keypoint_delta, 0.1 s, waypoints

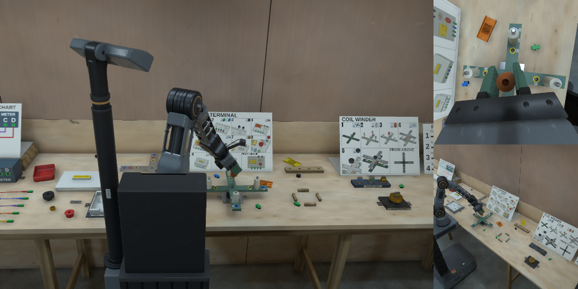R 113 827 1410, 61 76 21, 32 0 -95, 29. Base. Camera 978, 2 45 89, 100 -4 0

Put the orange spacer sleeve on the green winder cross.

R500520500504500490496500510 B500500500
